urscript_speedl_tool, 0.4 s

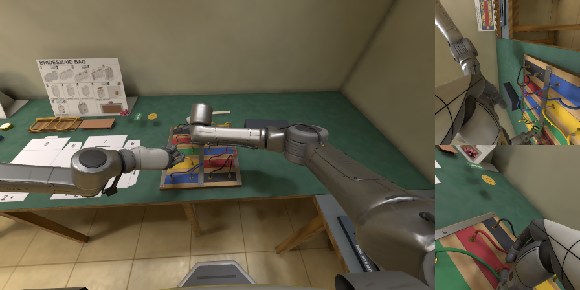R -113 578 559, 0 100 0, -39 0 92, 5, tips 17 36 122, 18 66 124, 7 47 78, -11 44 70. L -165 457 361, 9 57 82, -99 0 11, 42, tips 12 -11 130, 16 -91 132, 6 -47 80, -11 -44 71. Base. Head -2 49. Camera 628, 0 75 66, 100 0 0

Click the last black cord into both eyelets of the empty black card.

speedl(in_tool([0.012, 0.023, -0.070, 0.00, 0.00, 0.00]), a=5) # right
rq_move(241) # right
set_thumb([0.002, 0.003, -0.001]) # right
set_index([0.003, -0.005, -0.001]) # right
set_middle([0.000, 0.000, 0.003]) # right
set_ring([0.000, 0.000, 0.000]) # right
speedl(in_tool([0.000, -0.001, -0.002, 0.00, 0.00, 0.00]), a=5) # left
rq_move(150) # left
set_thumb([0.000, 0.000, 0.000]) # left
set_index([0.000, 0.000, 0.000]) # left
set_middle([0.000, 0.000, 0.000]) # left
set_ring([0.000, 0.000, 0.000]) # left
set_base([0.000, 0.000, 0.000])
set_head([0.00, 0.00])
